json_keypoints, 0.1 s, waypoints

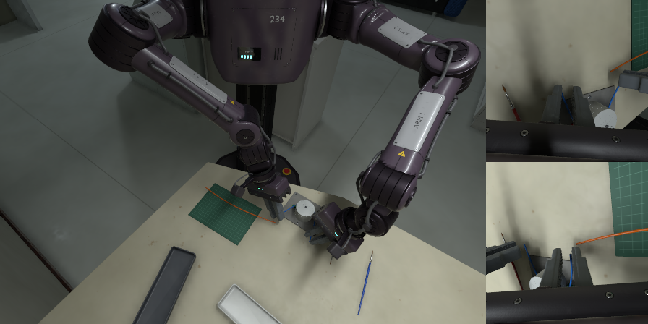R 482 43 817, 37 32 -87, -54 -69 -48, 12. L 546 130 817, -17 -41 -89, -68 -60 41, 13. Base. Camera 850 -47 1510, -62 0 -78, 0 100 0
{"right": {"points": [437.5, 5.0, 922.4, 490.3, 54.3, 825.2, 472.7, 31.8, 809.6]}, "left": {"points": [566.6, 179.3, 924.1, 534.8, 119.8, 823.5, 557.4, 139.8, 810.0]}, "base": [0.0, 0.0, 0.000]}

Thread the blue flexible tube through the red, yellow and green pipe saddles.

{"right": {"points": [427.1, 8.8, 953.6, 480.6, 63.6, 857.4, 450.3, 26.2, 834.1]}, "left": {"points": [558.9, 191.9, 953.5, 519.7, 127.0, 856.9, 555.7, 159.1, 835.1]}, "base": [-0.1, -0.4, 0.000]}
